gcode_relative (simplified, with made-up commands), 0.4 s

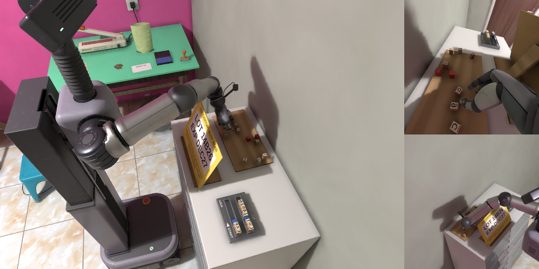R 555 42 56, 54 -2 -84, -34 -92 -20, 13, tips 13 21 104, 12 58 106, 5 36 62, -8 34 55. Base. Camera 264 -672 899, 14 63 -76, 97 -23 -2

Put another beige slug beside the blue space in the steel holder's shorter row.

G91 G1 X15.2 Y-8.9 Z-6.2 A0.0 B0.0 C0.0 S13.2
